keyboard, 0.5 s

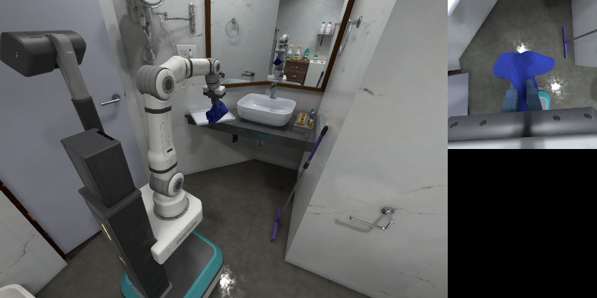R -32 389 1001, 11 97 22, 90 0 -44, 11. Base. Camera 1434, 2 56 83, 100 -3 0

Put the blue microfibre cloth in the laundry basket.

> a1 x4 B -121 -11 8.3
